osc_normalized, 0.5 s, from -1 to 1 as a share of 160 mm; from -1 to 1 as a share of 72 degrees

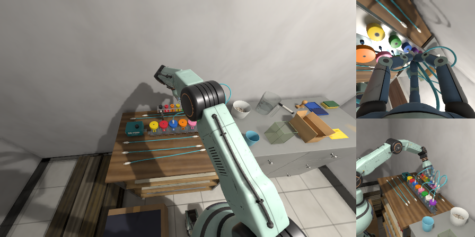R 665 72 1013, 16 -58 -80, 19 -77 60, 6, tips 0 -15 145, 10 0 143, -9 0 143. Base. Head -6 50. Camera 47 202 1552, 64 -7 -77, -11 -99 0

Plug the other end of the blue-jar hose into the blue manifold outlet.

[-0.006, -0.043, -0.045, 0.070, 0.004, 0.001, 0.93, 0.000, 0.000, 0.000, 0.000, 0.000, 0.000, 0.000, 0.000, 0.000, 0.000, 0.000, 0.000, 0.000, 0.000]
